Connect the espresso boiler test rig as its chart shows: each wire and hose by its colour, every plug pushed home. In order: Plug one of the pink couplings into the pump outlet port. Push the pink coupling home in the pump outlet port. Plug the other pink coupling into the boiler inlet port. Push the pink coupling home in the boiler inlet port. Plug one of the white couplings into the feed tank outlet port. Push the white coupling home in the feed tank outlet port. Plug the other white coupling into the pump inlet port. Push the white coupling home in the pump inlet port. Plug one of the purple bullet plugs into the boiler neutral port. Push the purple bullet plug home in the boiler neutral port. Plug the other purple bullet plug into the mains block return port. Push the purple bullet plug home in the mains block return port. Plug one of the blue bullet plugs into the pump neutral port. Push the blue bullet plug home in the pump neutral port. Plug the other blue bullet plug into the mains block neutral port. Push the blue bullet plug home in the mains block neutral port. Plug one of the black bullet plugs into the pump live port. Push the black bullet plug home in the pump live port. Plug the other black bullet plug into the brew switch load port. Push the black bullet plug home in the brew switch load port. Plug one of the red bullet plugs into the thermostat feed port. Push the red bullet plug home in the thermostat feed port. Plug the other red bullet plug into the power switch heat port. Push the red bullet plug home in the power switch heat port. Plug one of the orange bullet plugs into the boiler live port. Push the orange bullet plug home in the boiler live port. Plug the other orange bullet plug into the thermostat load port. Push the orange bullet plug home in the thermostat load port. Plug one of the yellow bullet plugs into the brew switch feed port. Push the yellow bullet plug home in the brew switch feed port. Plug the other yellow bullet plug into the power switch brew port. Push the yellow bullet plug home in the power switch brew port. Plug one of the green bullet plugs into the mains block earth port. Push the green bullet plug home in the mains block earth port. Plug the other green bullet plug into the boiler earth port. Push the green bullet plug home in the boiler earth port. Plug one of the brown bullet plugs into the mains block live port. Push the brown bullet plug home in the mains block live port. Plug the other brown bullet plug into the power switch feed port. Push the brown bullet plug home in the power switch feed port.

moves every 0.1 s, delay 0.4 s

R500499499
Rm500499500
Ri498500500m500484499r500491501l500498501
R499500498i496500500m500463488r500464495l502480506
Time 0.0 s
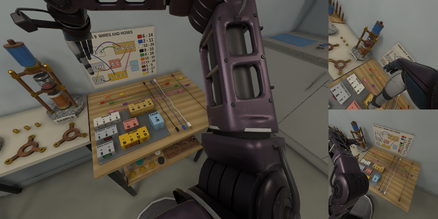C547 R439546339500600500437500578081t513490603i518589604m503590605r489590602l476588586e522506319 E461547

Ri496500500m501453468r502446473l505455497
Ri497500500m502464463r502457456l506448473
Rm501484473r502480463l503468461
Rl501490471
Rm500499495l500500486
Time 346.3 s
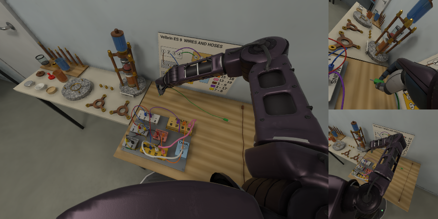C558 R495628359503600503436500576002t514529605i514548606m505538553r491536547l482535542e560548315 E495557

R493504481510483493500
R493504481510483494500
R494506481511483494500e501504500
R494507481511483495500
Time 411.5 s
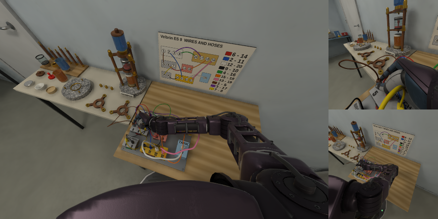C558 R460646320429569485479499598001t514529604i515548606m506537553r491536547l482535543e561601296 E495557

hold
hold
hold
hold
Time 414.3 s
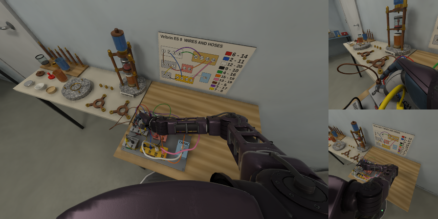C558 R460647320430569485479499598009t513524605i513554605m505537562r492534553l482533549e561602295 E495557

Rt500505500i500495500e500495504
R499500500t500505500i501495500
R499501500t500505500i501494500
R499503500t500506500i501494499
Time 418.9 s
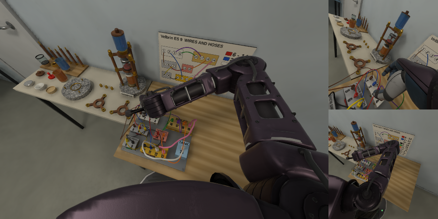C558 R475616323478597498478497597026t512513604i512566605m505537562r492534555l482533550e556560316 E495557

R553470505505499502500
R554473506504499503500e560487446
R555477506504498503500e553492440
R558480507505498502500e549498434
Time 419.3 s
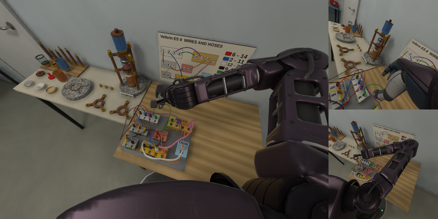C558 R496601325474596504476489596026t512513604i512566605m505537562r492534555l482533550e577550308 E495557

R559484506505498502500
R559489507505499502500
R556494507505499503500
R552498506504499502500
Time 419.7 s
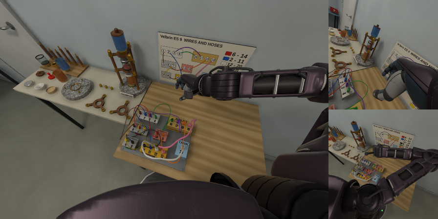C558 R517591328470595509474482595026t512513604i512566605m505537562r492534555l482533550e599545289 E495557

R546500506504498502500
R540500505
R532500505503499501500
R525500503
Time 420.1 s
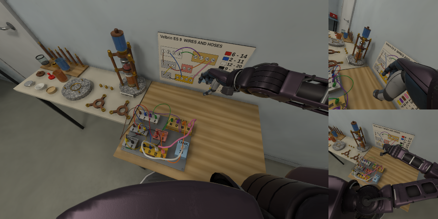C558 R539587331466593515474475593026t512513604i512566605m505537562r492534555l482533550e613549264 E495557

R516501502
R508500501501500500500
hold
hold
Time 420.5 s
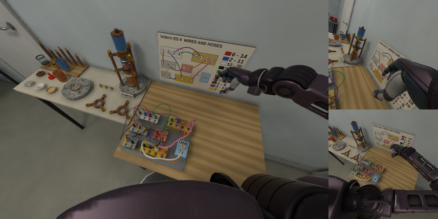C558 R554587333464591518473471592026t512513604i512566605m505537562r492534555l482533550e616552251 E495557

hold
hold
hold
R498501500
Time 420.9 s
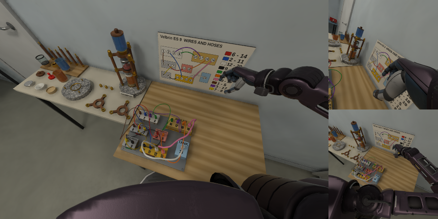C558 R558587333463591519473470591026t512513604i512566605m505537562r492534555l482533550e616553248 E495557

hold
hold
hold
hold
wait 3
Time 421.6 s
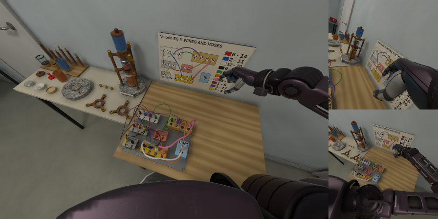C558 R557588333464591519473470591026t512513604i512566605m505537562r492534555l482533550e616553248 E495557

hold
hold
hold
hold
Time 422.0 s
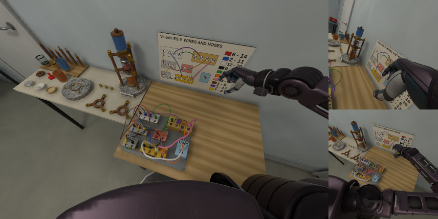C558 R557588333464591519473470591026t512513604i512566605m505537562r492534555l482533550e616553248 E495557

hold
hold
hold
hold
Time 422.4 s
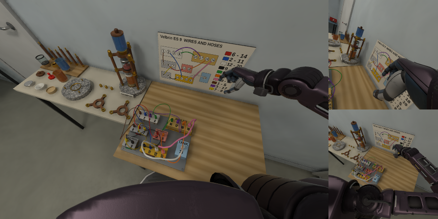C558 R557588333464591519473470591026t512513604i512566605m505537562r492534555l482533550e616553248 E495557

done
